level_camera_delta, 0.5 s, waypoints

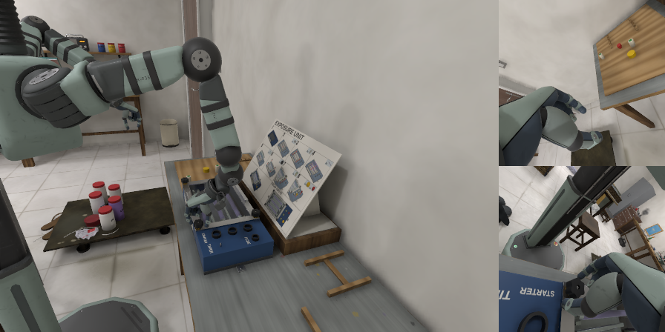R -136 485 636, 0 100 0, -97 0 22, 24, tips 12 14 105, 13 64 105, 5 37 62, -8 34 55. L -511 334 1123, 0 100 0, -62 0 -78, 23, tips 13 -15 105, 13 -64 105, 5 -37 62, -8 -34 55. Base. Camera 1376, 2 42 91, 100 -4 0

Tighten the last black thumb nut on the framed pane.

R501500501500500500490t501508500i500492500m500500500r500500500 L500500500500500500499t500500500m500500500r500500499 B500500500
